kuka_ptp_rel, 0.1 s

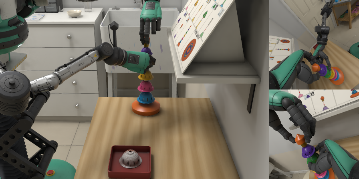R joints 53 39 -59 105 27 -39 103, 586 2 212, 22 81 -55, 96 -26 1, 22, tips 16 21 124, 16 71 125, 7 45 62, -10 43 56, -22 42 51. L joints 97 14 -75 49 113 -84 -62, 588 8 307, 1 0 -100, 13 99 0, 36, tips 15 -21 124, 23 -72 126, 6 -72 125, -10 -40 66, -22 -40 59. Torso joints 255. Base. Camera 590 -1102 653, -4 89 -45, 100 4 -1

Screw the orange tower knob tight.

R: PTP_REL {A1 -0.01, A2 -0.04, A3 0.00, A4 0.05, A5 -0.08, A6 -0.08, A7 0.04}
R: GRIP(7.2)
L: PTP_REL {A1 -0.18, A2 4.21, A3 -0.93, A4 8.05, A5 -3.20, A6 6.08, A7 11.64}
L: GRIP(36.2)
